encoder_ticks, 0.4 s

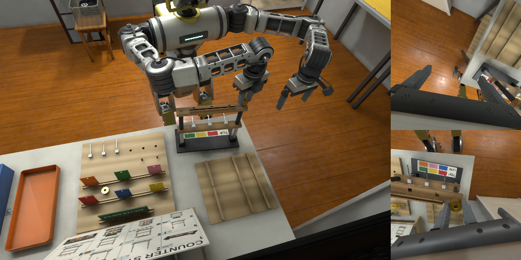R joints 102 -2 -83 81 100 -98 -104, 390 88 290, 0 0 -100, -14 99 0, 27. L joints 90 57 -77 101 -87 103 -136, 444 278 253, 0 0 -100, 0 -100 0, 110. Torso joints 438. Base. Camera 824 -310 898, -51 24 -83, 39 92 3
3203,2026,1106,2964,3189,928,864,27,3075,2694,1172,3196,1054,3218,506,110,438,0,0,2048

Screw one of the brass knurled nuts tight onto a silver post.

3200,2029,1102,2976,3182,934,871,0,3075,2694,1172,3196,1054,3218,506,110,438,0,0,2048
